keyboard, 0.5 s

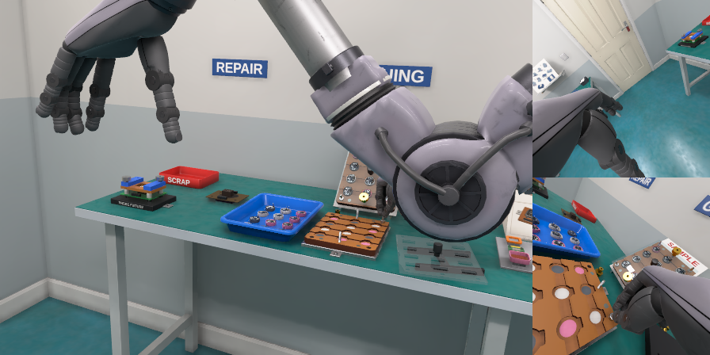R 318 367 1103, -5 98 18, -28 -19 94, 0, tips 15 40 123, 21 53 125, 5 57 126, -12 41 60, -27 38 54. L -146 73 475, 0 100 0, 91 0 -41, 96, tips 15 12 123, 26 -105 124, 5 -106 125, -16 -106 122, -40 -102 103. Base. Camera 421, 1 25 97, 100 -4 0

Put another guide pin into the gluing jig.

R> d51 r27 w14 k2 z13 thumb 0 -6 1 index 1 7 0 middle 0 4 0 ring 0 -1 5 little 0 -1 3
